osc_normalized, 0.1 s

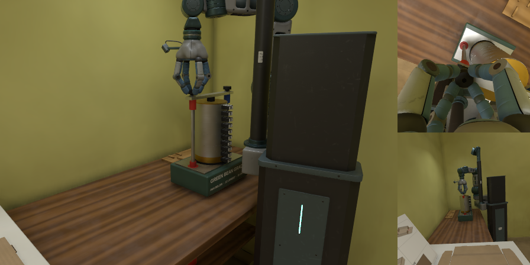R -66 396 372, 0 0 -100, 79 -61 0, 26, tips 0 -22 157, 23 0 157, 0 24 157, -22 0 158. Base. Camera -922 -41 478, 87 42 -26, 43 -90 0

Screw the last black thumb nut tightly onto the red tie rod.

[0.000, 0.000, 0.000, 0.000, 0.000, 0.284, 0.58, 0.000, -0.010, -0.001, 0.011, 0.000, -0.002, 0.000, 0.012, -0.002, -0.012, 0.000, -0.001, 0.000, 0.000, 0.000]
